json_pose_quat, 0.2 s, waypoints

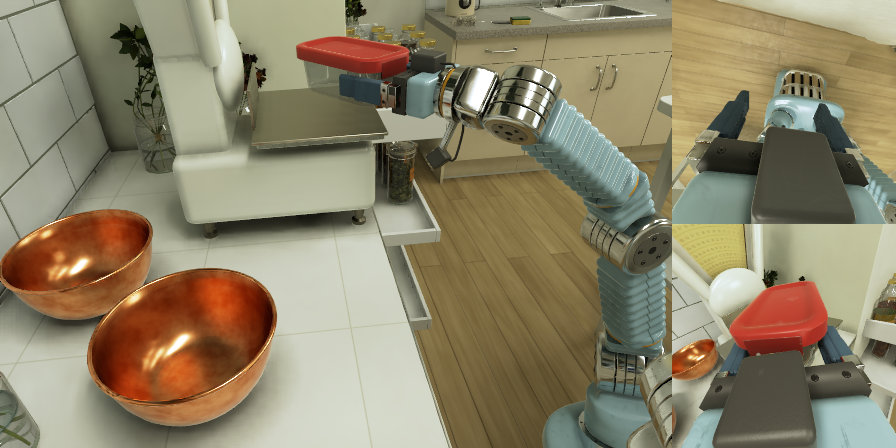R 552 -326 1232, 70 -71 0, -71 -70 0, 83. L 425 202 943, 0 0 -100, 0 -100 0, 94. Camera 658 341 1425, -6 -83 -55, -99 10 -4
{"right": {"position": [0.552, -0.326, 1.232], "rotation": [0.271, 0.652, -0.274, 0.653], "gripper": 0.083}, "left": {"position": [0.425, 0.202, 0.943], "rotation": [0.000, -1.000, 0.000, 0.001], "gripper": 0.094}}

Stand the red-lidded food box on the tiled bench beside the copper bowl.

{"right": {"position": [0.547, -0.271, 1.238], "rotation": [0.243, 0.663, -0.244, 0.665], "gripper": 0.077}, "left": {"rotation": [0.000, -1.000, 0.000, 0.000]}}
